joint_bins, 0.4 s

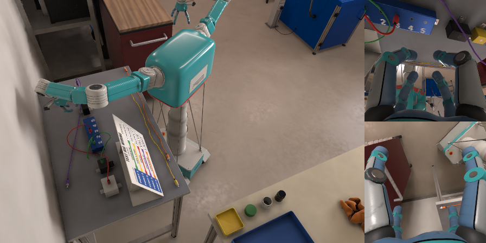R joints 69 108 -42 129 121 -98 -45, 283 -392 318, 0 0 -100, 0 100 0, 126, tips 0 -73 123, 72 0 123, 0 72 123, -72 0 123. L joints 93 105 -106 78 -47 93 14, 330 578 231, -12 -42 -90, 85 42 -31, 38, tips 0 25 123, 25 0 123, 0 -26 123, -26 0 123. Torso joints 489. Base. Camera -699 1113 1419, 32 -54 -78, -82 -57 6

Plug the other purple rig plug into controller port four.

128 127 128 128 128 128 128 255 128 128 128 128 128 128 128 128 128 128 128 128 127 145 133 127 107 121 139 77 128 128 128 128 128 128 128 128 128 128 128 128 128 127 128 128
